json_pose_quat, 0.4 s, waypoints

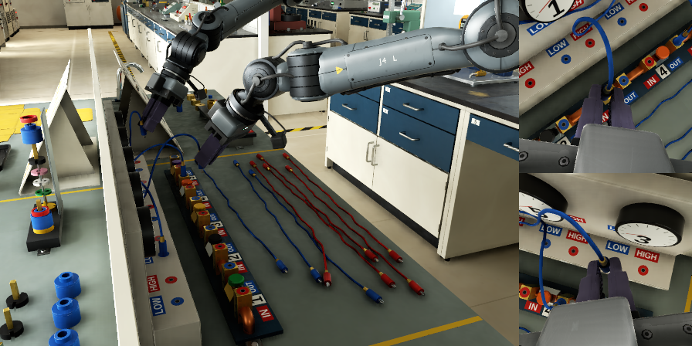R 444 -275 166, 57 21 -79, 42 -90 7, 11. L 360 -14 165, 48 -39 -79, -70 -71 -8, 11. Base. Camera 535 837 493, -29 -87 -39, -95 32 0
{"right": {"position": [0.444, -0.275, 0.166], "rotation": [0.037, -0.922, -0.216, -0.318], "gripper": 0.011}, "left": {"position": [0.360, -0.014, 0.165], "rotation": [0.089, 0.870, -0.370, 0.313], "gripper": 0.011}, "base": [0.000, 0.000, 0.000]}

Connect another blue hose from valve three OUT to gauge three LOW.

{"right": {"position": [0.461, -0.282, 0.132], "rotation": [0.066, -0.910, -0.165, -0.375], "gripper": 0.000}, "left": {"position": [0.365, -0.063, 0.132], "rotation": [0.127, 0.869, -0.314, 0.361], "gripper": 0.000}}
